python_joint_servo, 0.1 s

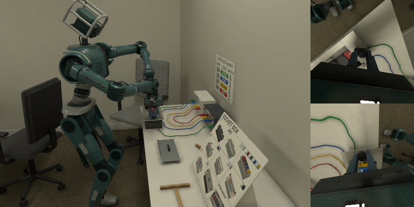R joints 71 28 -87 93 -107 85 136, 460 -93 90, 0 -1 -100, -94 -34 0, 24. L joints 96 43 -122 113 -97 62 -144, 394 183 88, 0 -1 -100, 57 82 -1, 24. Torso joints 425. Base. Camera 726 -1610 728, -15 93 -34, 99 15 -3
right.servo_j([1.245, 0.480, -1.521, 1.617, -1.866, 1.490, 2.372])
right.gripper.move(0.024)
left.servo_j([1.682, 0.753, -2.131, 1.978, -1.688, 1.087, -2.515])
left.gripper.move(0.024)
torso.move(0.425)
base.move(0.000, 0.000, 0.000)

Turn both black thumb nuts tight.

right.servo_j([1.238, 0.476, -1.511, 1.612, -1.875, 1.498, 2.481])
right.gripper.move(0.018)
left.servo_j([1.682, 0.754, -2.131, 1.976, -1.687, 1.087, -2.520])
left.gripper.move(0.017)
